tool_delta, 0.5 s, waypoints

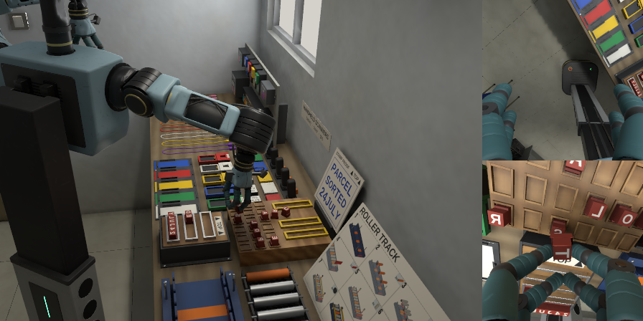R -6 831 1190, -18 98 -9, 43 0 -90, 15, tips 19 -16 130, 19 15 131, -19 8 128, -19 -6 128. L -510 447 1473, 0 100 0, 91 0 -42, 112, tips 19 66 131, 19 -66 131, -19 -66 131, -19 66 131. Base. Camera 911, 1 49 87, 100 -2 0

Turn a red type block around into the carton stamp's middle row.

R412495518477499388485t500506498i500488496m500498499r500502499 L500500500500500500500
